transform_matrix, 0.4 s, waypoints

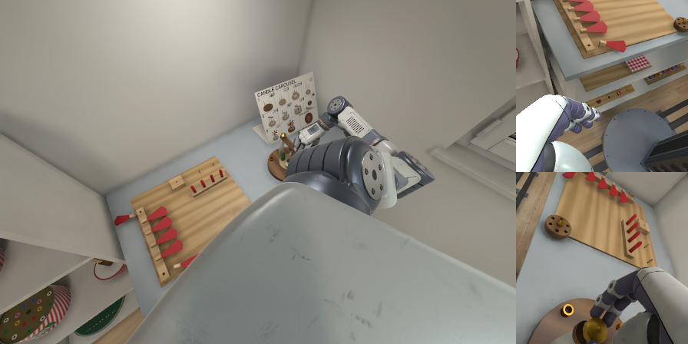R 181 -611 936, -1 2 -100, 65 76 1, 21, tips 14 29 124, 24 66 125, 6 65 125, -10 43 56, -22 41 51. L 151 333 1006, -57 -36 -74, -79 49 37, 96, tips 15 12 123, 21 -106 124, 4 -106 125, -13 -107 122, -28 -104 102. Base. Head -58 55. Camera 88 -61 1521, 30 -49 -82, -85 -53 0
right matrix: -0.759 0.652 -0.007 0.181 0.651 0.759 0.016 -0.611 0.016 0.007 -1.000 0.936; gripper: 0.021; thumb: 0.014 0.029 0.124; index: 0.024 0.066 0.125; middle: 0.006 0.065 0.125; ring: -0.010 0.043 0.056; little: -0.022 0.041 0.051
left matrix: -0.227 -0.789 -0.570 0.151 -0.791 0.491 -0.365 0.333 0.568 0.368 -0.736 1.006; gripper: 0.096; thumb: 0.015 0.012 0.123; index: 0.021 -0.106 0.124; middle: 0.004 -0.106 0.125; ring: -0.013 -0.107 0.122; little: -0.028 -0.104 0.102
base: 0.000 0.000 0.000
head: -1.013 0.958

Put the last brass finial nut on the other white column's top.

right matrix: -0.564 0.826 0.005 0.180 0.825 0.564 0.021 -0.610 0.014 0.016 -1.000 0.934; gripper: 0.006; thumb: 0.013 0.037 0.122; index: 0.023 0.062 0.124; middle: 0.006 0.060 0.124
head: -1.011 0.958
